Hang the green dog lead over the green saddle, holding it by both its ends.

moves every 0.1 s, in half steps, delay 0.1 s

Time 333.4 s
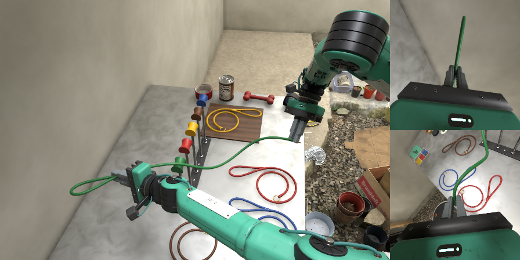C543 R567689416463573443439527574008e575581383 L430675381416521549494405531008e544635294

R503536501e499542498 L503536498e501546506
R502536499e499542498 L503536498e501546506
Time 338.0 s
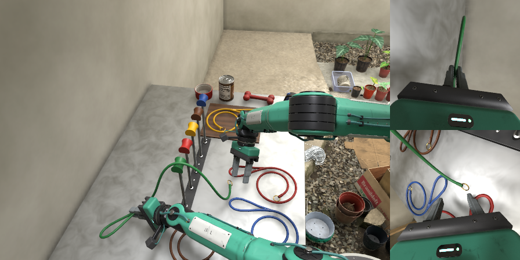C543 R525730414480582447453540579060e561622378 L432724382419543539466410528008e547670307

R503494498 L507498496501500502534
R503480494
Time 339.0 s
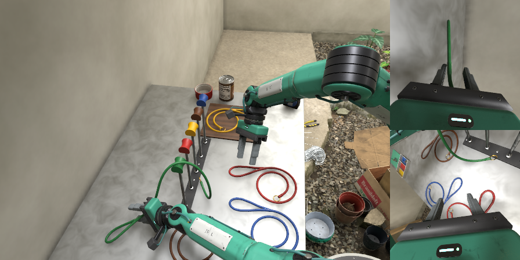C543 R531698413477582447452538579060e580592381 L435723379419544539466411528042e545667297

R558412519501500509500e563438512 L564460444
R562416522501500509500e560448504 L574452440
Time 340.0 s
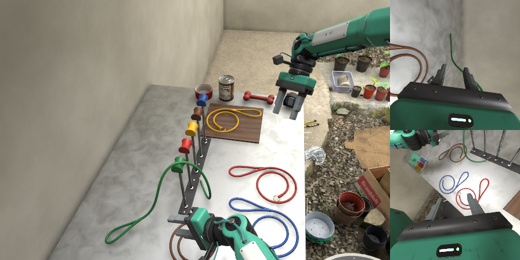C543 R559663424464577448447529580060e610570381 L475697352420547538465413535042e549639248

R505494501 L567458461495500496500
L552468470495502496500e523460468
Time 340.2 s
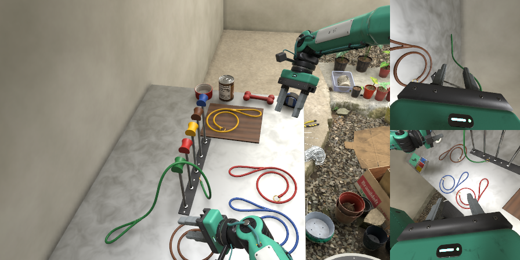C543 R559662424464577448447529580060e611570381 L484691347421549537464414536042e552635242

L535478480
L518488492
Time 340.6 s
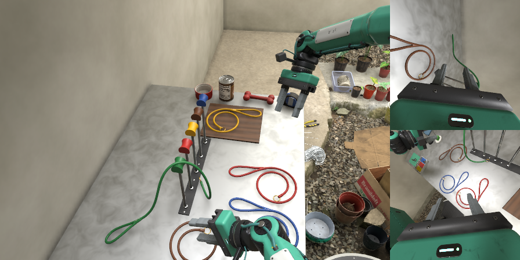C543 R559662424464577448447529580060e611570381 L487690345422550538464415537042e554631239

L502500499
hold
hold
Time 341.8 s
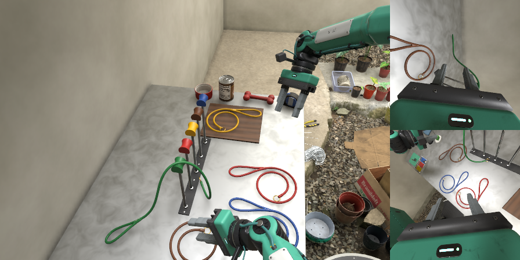C543 R559662425464577448447529580060e611570381 L486690345422550537463415537042e554631240

hold
hold
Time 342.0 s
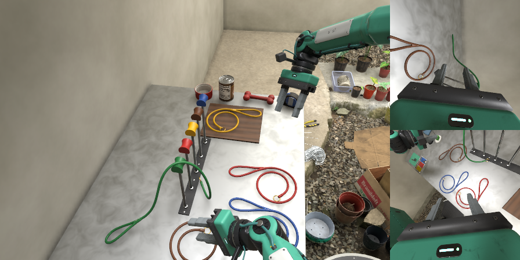C543 R559662425464577448447529580060e611570381 L486690345422550537463415537042e554631240

hold
hold
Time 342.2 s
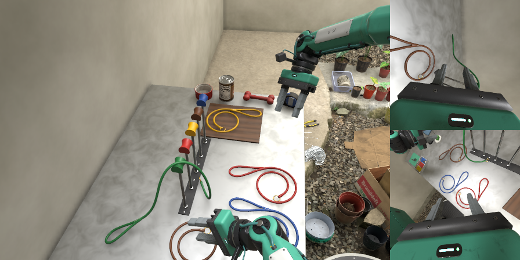C543 R559662425464577448447529580060e611570381 L486690345422550537463415537042e554631240

done
